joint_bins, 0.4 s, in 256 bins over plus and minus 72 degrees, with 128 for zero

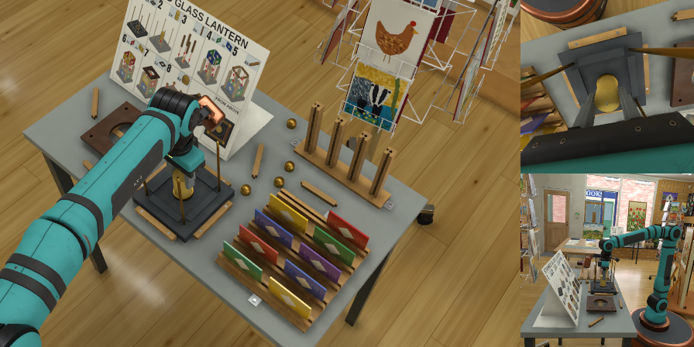R joints -17 -6 111 0 75 19, 563 157 82, 0 0 -100, 2 100 0, 39. Camera 78 -397 1172, 46 32 -83, 62 -78 4

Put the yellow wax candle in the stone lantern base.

128 128 129 128 127 128 68
